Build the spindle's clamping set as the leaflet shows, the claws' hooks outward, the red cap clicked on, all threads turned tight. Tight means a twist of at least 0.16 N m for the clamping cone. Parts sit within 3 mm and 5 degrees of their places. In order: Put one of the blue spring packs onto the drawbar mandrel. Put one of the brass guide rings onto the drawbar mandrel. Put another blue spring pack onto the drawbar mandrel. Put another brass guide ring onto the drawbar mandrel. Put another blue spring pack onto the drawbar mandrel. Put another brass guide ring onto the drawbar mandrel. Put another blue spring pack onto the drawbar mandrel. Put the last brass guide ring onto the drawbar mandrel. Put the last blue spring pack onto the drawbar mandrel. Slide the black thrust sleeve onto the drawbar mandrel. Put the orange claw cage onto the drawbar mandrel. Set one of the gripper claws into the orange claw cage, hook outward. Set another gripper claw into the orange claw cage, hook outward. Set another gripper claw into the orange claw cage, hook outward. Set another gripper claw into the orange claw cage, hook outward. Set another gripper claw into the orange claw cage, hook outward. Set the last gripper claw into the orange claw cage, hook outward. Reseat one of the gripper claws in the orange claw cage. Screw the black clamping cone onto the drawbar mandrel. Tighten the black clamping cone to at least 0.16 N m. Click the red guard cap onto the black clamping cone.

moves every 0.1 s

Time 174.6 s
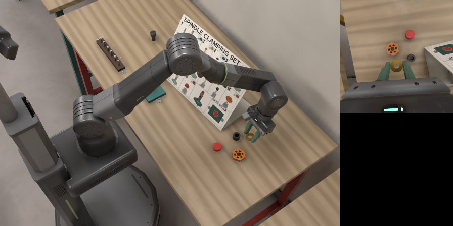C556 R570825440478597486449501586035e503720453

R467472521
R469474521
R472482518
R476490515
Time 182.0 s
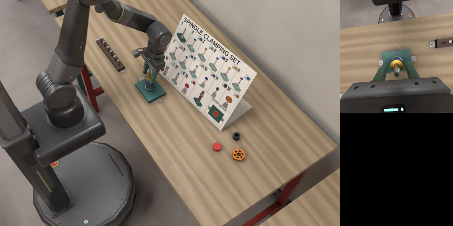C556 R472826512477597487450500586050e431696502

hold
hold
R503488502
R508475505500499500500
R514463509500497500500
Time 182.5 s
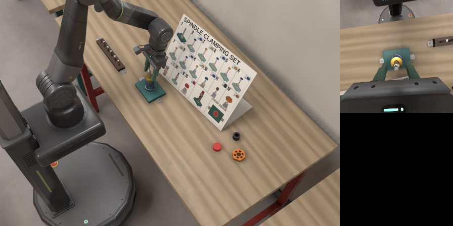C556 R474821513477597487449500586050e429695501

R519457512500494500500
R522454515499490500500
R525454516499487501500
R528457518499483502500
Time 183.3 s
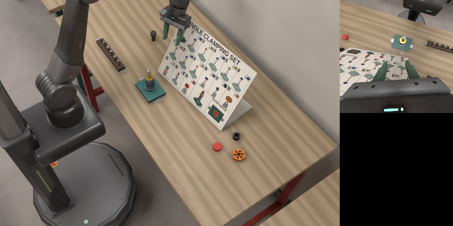C556 R498785528483595474416500554050e430697505

R539472525494472503508
R541477526492472502500
R542481526491471502500
R541488526489472501500
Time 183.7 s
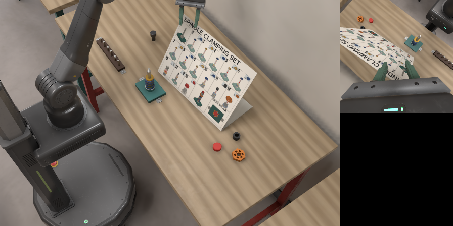C556 R516774539493591459401500516050e441708518

R541494525488473500500
R539501525488474499500
R537508524487475498500
R535518523486476496500
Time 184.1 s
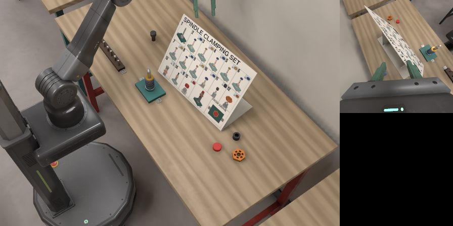C556 R533774550512582444402500478058e450724531

R533528522486478495500
R530537520488480494500
R525544518489482494500
R520548515491485494500
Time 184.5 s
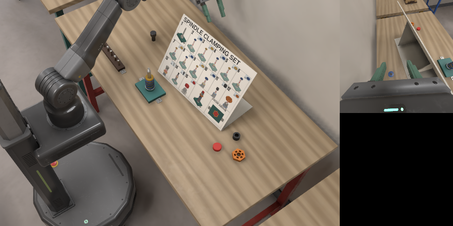C556 R546788559535569437413500451058e454737540

R516552512493488495500
R513553510494491496500
R510553508496492496500
R507554506497494497500
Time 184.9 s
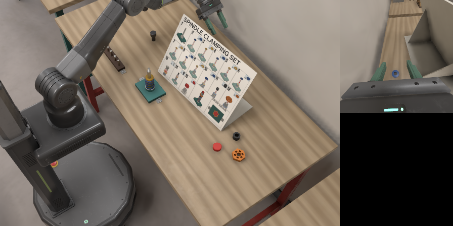C556 R552811563549560437421500439058e456748545

R506552504498496498500
R505546503
R503537502500499499500
R501526500
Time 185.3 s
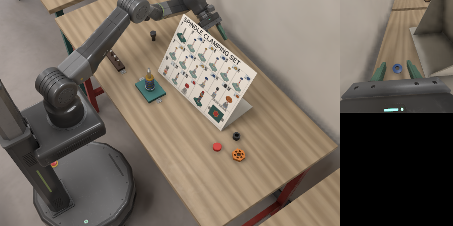C556 R554831565552558437423500436058e459761548

R501517500500499500500
R501508499
hold
R499499499
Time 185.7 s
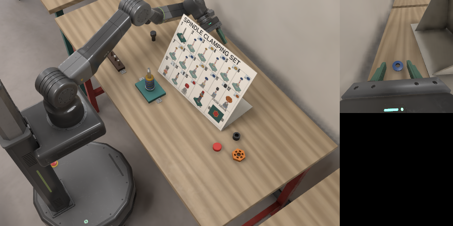C556 R555836565553557437424500436058e460765549

hold
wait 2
R502506495
R504514490
R506519489
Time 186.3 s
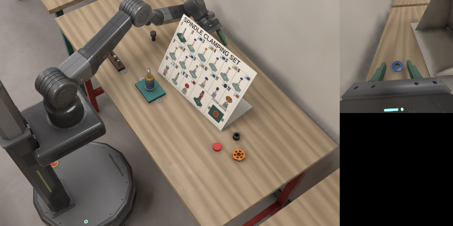C556 R556839564553557437423500436058e461766548

R505518491
R504514493
R502509495
R501504497
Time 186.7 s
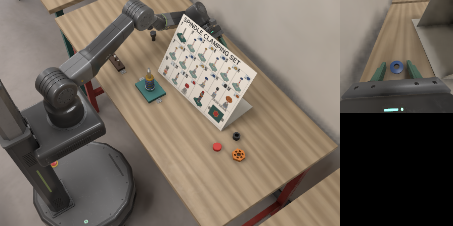C556 R558845561553558437423500436058e463770548

hold
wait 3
R499499499500500500476
hold
hold
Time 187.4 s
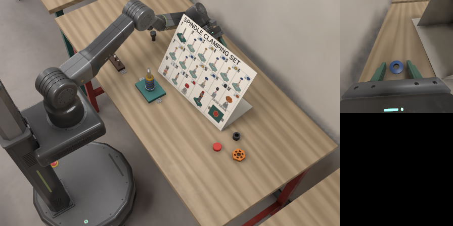C556 R558846561553557437424500436055e463770548

hold
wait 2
R500499499500500500493
R500499499500500500504
hold
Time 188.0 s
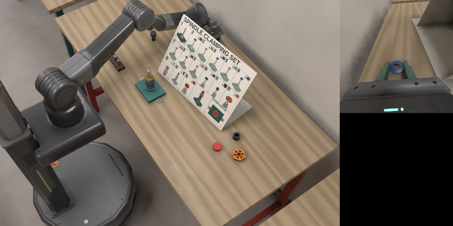C556 R558846561553557437424500436039e463770548

hold
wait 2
R489493500
R478487501500501500500
R465483502501502500500
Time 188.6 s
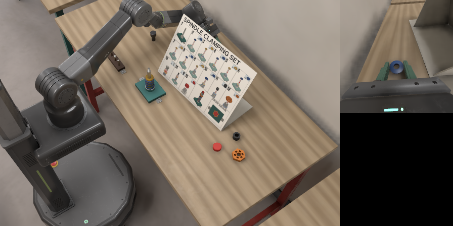C556 R552843561552558437423500436039e461765548

R455485502501504501500
R450486502501505501500
R448488502501506501500
R448488501500506501500
